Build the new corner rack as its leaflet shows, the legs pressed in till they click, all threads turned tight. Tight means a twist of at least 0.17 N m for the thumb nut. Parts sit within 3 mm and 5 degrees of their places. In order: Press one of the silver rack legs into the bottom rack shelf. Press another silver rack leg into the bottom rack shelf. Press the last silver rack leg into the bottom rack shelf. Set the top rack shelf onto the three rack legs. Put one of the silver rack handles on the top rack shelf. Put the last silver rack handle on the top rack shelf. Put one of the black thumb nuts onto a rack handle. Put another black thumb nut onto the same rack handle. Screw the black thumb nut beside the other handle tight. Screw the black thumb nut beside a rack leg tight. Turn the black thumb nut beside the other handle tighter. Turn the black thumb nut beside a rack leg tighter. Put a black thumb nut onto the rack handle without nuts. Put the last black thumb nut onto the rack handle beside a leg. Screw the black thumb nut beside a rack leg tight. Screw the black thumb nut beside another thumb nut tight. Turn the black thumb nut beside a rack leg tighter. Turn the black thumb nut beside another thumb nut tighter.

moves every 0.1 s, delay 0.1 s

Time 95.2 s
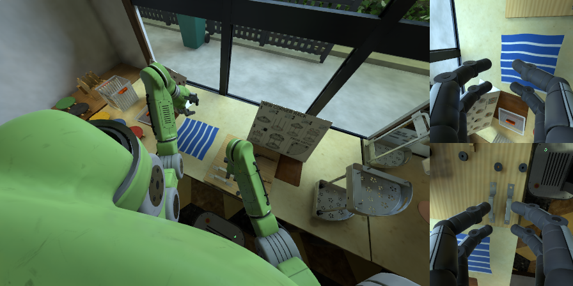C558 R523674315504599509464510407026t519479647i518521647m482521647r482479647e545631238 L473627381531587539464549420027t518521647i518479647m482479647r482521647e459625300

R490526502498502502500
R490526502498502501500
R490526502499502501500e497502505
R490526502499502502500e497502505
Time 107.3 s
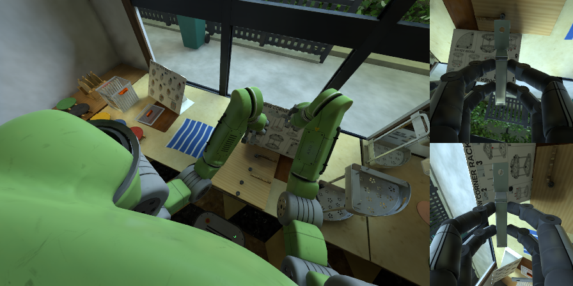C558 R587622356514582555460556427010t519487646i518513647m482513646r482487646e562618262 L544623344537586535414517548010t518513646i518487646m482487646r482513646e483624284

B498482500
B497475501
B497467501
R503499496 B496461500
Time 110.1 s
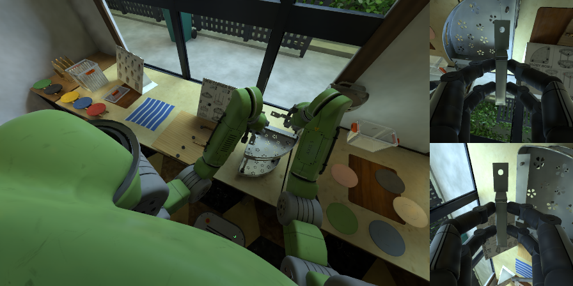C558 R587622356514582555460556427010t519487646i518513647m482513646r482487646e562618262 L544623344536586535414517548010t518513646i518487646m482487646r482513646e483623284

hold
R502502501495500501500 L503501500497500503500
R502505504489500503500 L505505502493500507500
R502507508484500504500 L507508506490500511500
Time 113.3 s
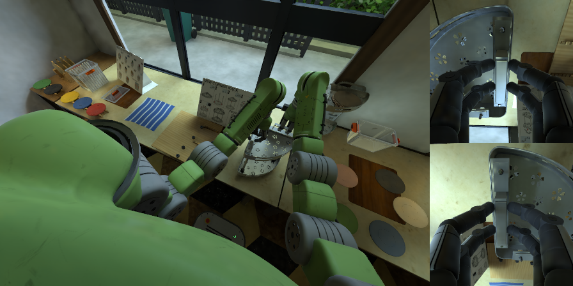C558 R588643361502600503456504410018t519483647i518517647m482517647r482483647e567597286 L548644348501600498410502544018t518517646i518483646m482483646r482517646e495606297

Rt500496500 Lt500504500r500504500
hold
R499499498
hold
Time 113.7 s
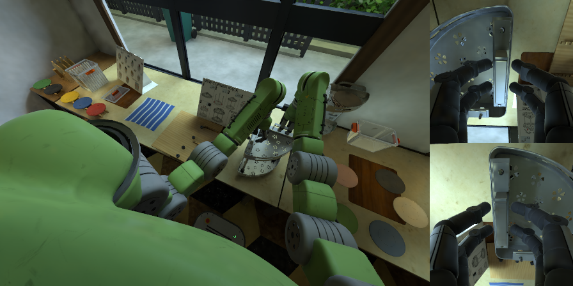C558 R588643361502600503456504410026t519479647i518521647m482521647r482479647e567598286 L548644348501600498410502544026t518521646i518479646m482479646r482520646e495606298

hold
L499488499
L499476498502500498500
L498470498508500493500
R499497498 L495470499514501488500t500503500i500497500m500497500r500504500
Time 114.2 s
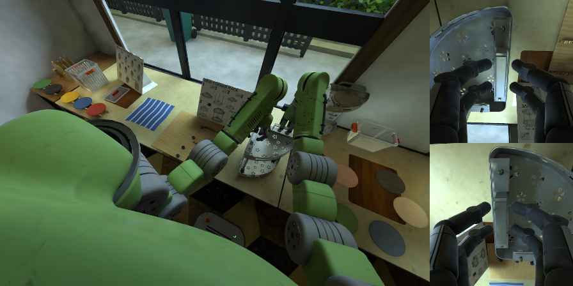C558 R588643361502600503456504410026t519479647i518521647m482521647r482479647e567598285 L548637348504600501410503544026t518521646i518479646m482479646r482520646e493604296

R499488498 L484477507515504489500t500505500i500495500m500495500r500506500
R499478498502500500500 L472486517513508494500
R498471498509500498500 L462494526510510498500
R496471497515498496500t500498500i500502500m500502500r500498500 L458499530509512501500
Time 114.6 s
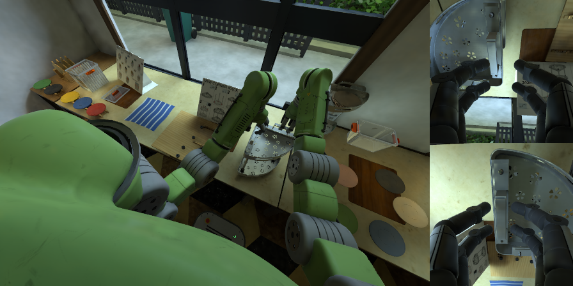C558 R588637361502600506456507410026t519479647i518521647m482521647r482479647e567597284 L540629354518596520415505552034t518525646i518475646m482475646r482526646e485611293

R488477495515491496500t500495500i500505500m500505500r500495500 L456500531509512502500
R479486493512483495500m500505500 L455500531509512502500
R472494493508478494500 L456500530509512502500
R469499493505476494500 L456500530510512502500
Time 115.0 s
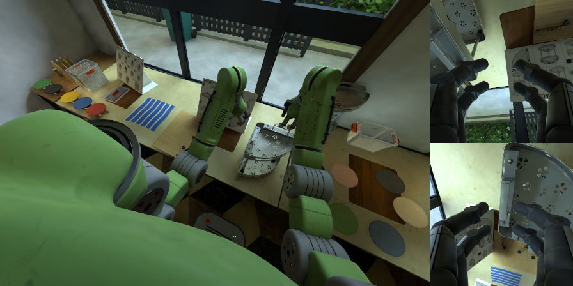C558 R581629360506596528473528408035t519474647i518525647m482525647r482475647e562605275 L521629368521593529426496567035t518526646i518474646m482474646r482526646e477614294

R467500493504474494500 L456500531510512502500
R468500493504474494500 L456500531509512503500
R468500492504475494500 L456500531509512503500
R468500492504475493500 L457499530510512502500
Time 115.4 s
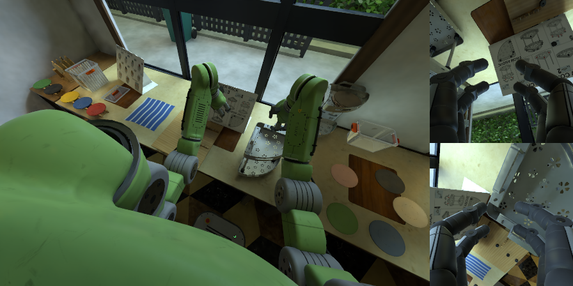C558 R568629358503593536513535407036t519474647i518526647m482526647r482474647e556609268 L503629382524590537440484579035t518526646i518474646m482474646r482526646e470616298

R468500492505475492500 L458499528509511502500
R468500492505476492500 L462499526508510502500
R469500492505476492500 L470499521507508501500
R469500492506476491500 L479499514505506501500
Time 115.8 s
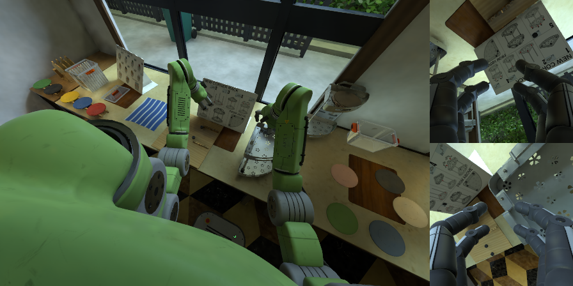C558 R553629355500590543550538422036t519474647i518526647m482526647r482474647e551613261 L485629395529586543455473585035t518526646i518474646m482474646r482526646e464616303

R469500492506476491500 L489499506503503501500
R469499491506476491500
R472499492506478491500 L501499498
R474500493506480492500
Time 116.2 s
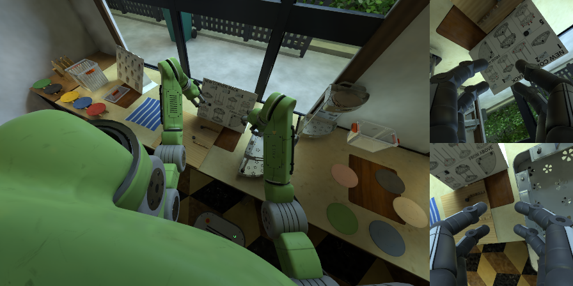C558 R540629352496586550579534448036t519474647i518526647m482526647r482474647e547617255 L481629398530584544459470586035t518526646i518474646m482474646r482526646e462616304

R479500494504484494500
R486500496503489496500
R493499498502494498500
R498500498
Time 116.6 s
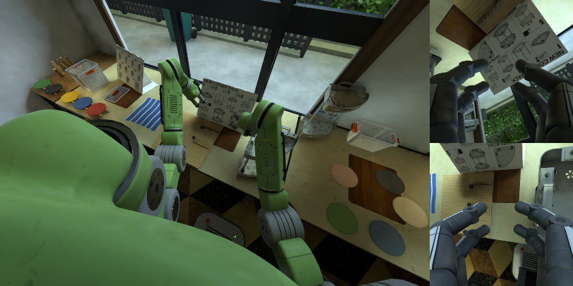C558 R531629351492584554590529468036t519474647i518526647m482526647r482474647e546618253 L481629399530584545458470586035t518526646i518474646m482474646r482526646e462616304

R501500498500500500500
hold
R501499498
hold
L501499498
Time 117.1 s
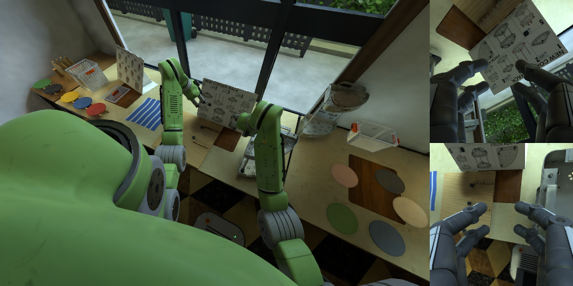C558 R531629351492584554591529469036t519474647i518526647m482526647r482474647e546618253 L481629398530584545458470586035t518526646i518474646m482474646r482526646e462616304

R501499498
L501499498
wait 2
B500502500
B501508500
B502516500
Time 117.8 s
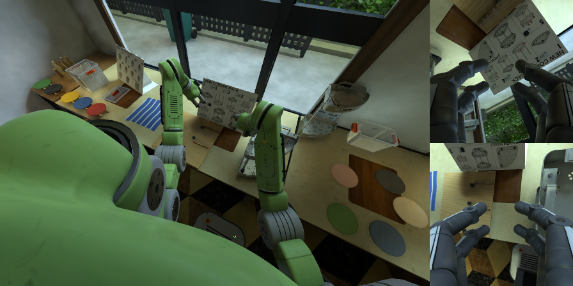C558 R531629351492584554590529469036t519474647i518526647m482526647r482474647e545618253 L481629398530584545458469586035t518526646i518474646m482474646r482526646e461616305

L498500500 B503525499
B504533499
B505540499
B506545499
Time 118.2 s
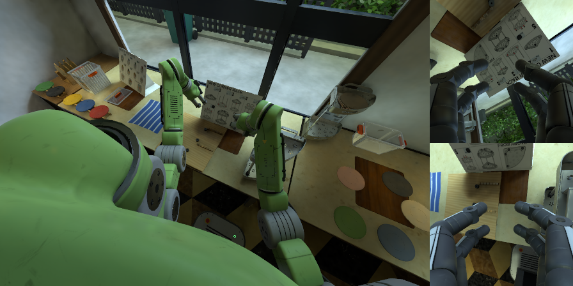C558 R531629351492584554590529469036t519474647i518526647m482526647r482474647e545618253 L481629399530584545458469586035t518526646i518474646m482474646r482526646e461616305

B507550499
B507554499
B507556499
B507557499
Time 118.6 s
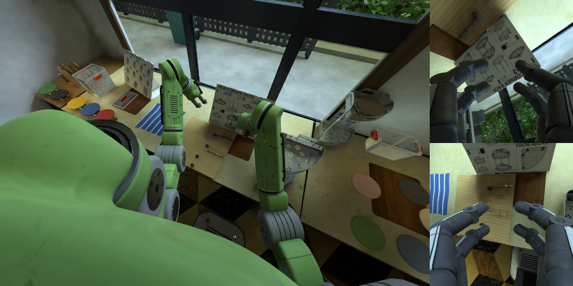C558 R531629351492584554590529469036t519474647i518526647m482526647r482474647e545618253 L482629398530584545458470586035t518526646i518474646m482474646r482526646e462616304

B507557499
B507556499
B506552499
B506548499
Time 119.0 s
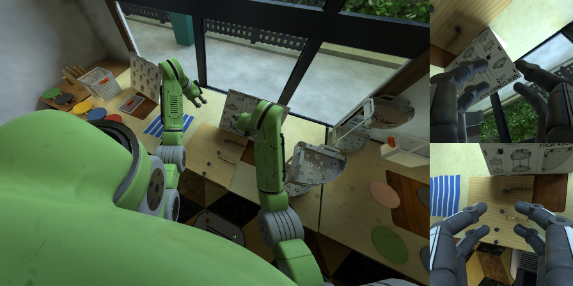C558 R532629350492584554591528469036t519474647i518526647m482526647r482474647e547618252 L482629398530584544458470586035t518526646i518474646m482474646r482526646e463616303

B505543499
B505537499
B504529499
B503521500
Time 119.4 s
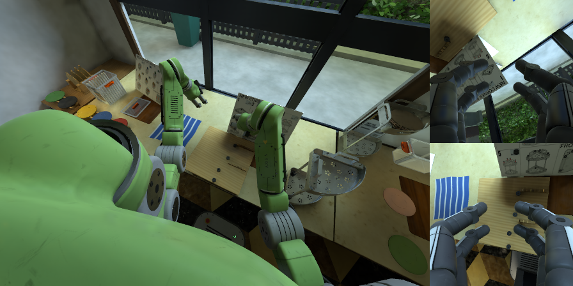C558 R532629350492584554591528469036t519474647i518526647m482526647r482474647e547618252 L482629398530584544458470586035t518526646i518474646m482474646r482526646e464616303

B501513500
hold
hold
hold
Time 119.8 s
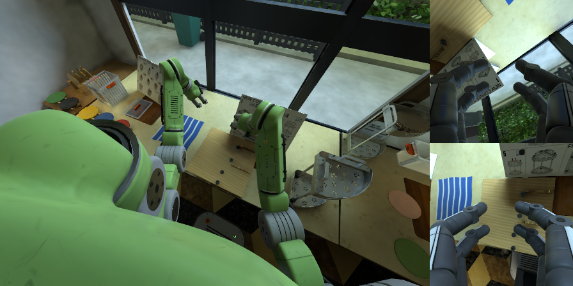C558 R532629350492584554591529469036t519474647i518526647m482526647r482474647e547618252 L482629398530584544458470586035t518526646i518474646m482474646r482526646e463616303

hold
hold
hold
hold
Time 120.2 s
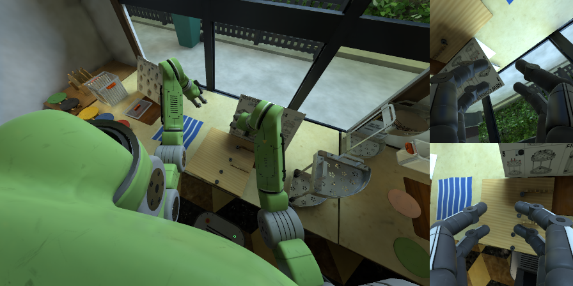C558 R531629351492584554590529469036t519474647i518526647m482526647r482474647e546618253 L482629398530584545458470586035t518526646i518474646m482474646r482526646e462616304

hold
hold
hold
R501500498 L501499498
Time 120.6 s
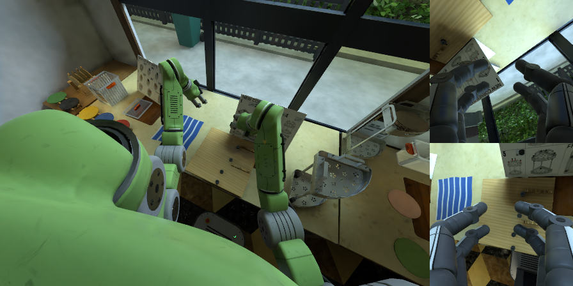C558 R531629351492584554591529469036t519474647i518526647m482526647r482474647e546618253 L482629398530584545458470586035t518526646i518474646m482474646r482526646e463616304

R500504499e500504501 L500504499e500504501
R500511499e500511501 L500511499e500512501
R500518499e500519501 L500518499e500519501
R500524499e500523500 L500523499e500523500
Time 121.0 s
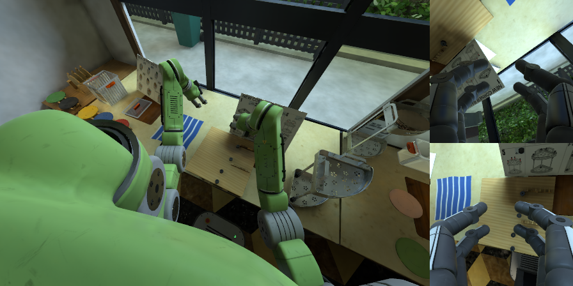C558 R531629351492584554591529469036t519474647i518526647m482526647r482474647e546618253 L482629398530584545458470586035t518526646i518474646m482474646r482526646e463616304

R501526499e500524499 L500526498e500524499
R501524498e500524500 L501524498e500523499
R501522498e500523501 L501521498e500522501
R500521498e500522501 L501520498e500522501
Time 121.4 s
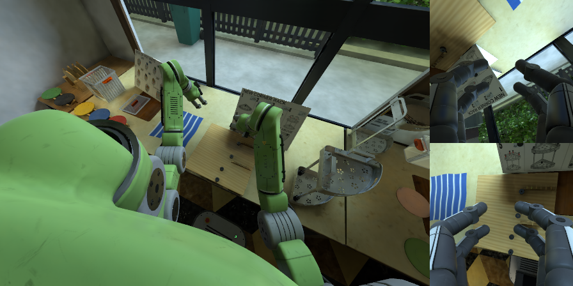C558 R531630351492584554591529469036t519474647i518526647m482526647r482474647e546619252 L482630398530584544458470586035t518526646i518474646m482474646r482526646e462616303

R500521498e500522501 L500521499e500522501
R500521499e500522501 L500521499e500522501
R501520499e500521501 L500520499e500522502
R501515498e500519503 L501515499e500519503
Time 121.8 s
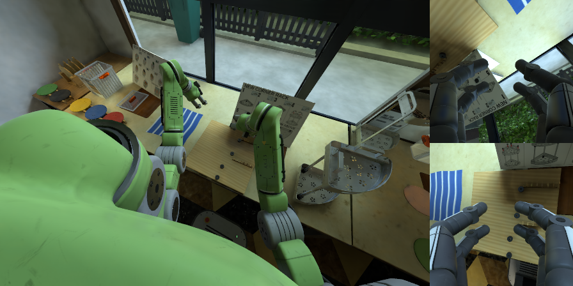C558 R531630351492584554591529469036t519474647i518526647m482526647r482474647e546619252 L482630398530584545458470586035t518526646i518474646m482474646r482526646e462616304

R501508498 L501507498e500511502
hold
R500499498
hold
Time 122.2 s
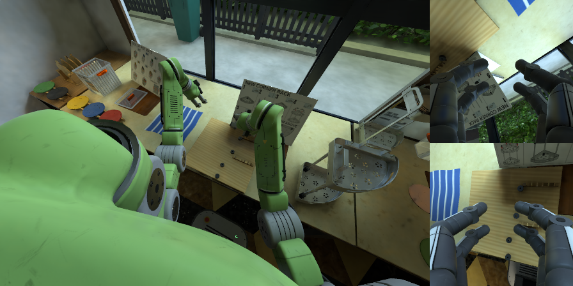C558 R531629351492584554591529469036t519474647i518526647m482526647r482474647e546618253 L482629398530584545458470586035t518526646i518474646m482474646r482526646e462616304

hold
R500502500
R500511503497500500500
R499521506493500499500
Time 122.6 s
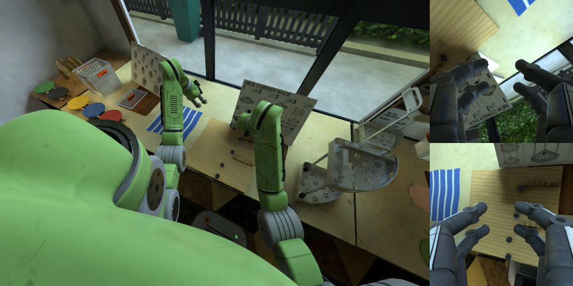C558 R531631351492585552591528468036t519474647i518526647m482526647r482474647e546618254 L482629398530584545458470586035t518526646i518474646m482474646r482526646e462616304

R499532509489500498500
R499542510487500498500
R499548508486500498500
R499550505485500498500
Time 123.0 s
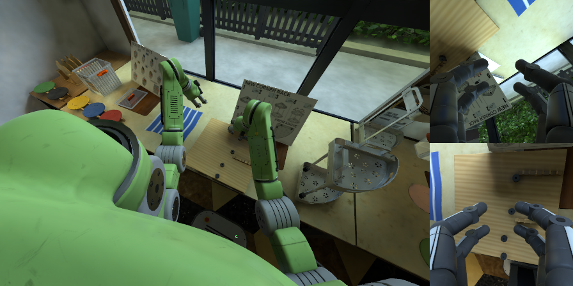C558 R531649355495594535591519464036t519474647i518526647m482526647r482474647e544617262 L482629398530584545458470586035t518526646i518474646m482474646r482526646e463616304

R500551503484500498500
R500551502485500498500
R500549502486500498500
R500545502487500498500
